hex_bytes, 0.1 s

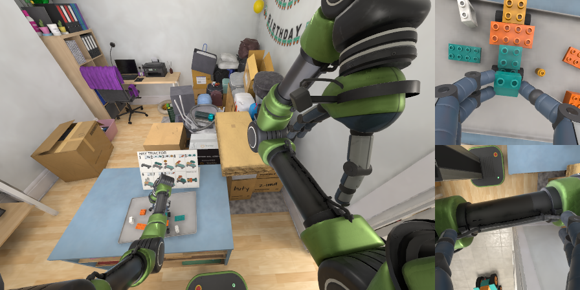R 180 202 174, 0 100 0, -8 0 100, 126, tips 0 -75 146, 12 74 147, -12 74 147. L -341 914 364, 5 98 -21, -98 1 -18, 26, tips 0 21 144, 12 -22 146, -12 -22 146. Base. Camera 1794, 0 70 71, 100 0 0

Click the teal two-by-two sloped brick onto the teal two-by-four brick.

800800800800800800000800800800800800800800800800804803830800800800E93800800800800800800800800800800800800
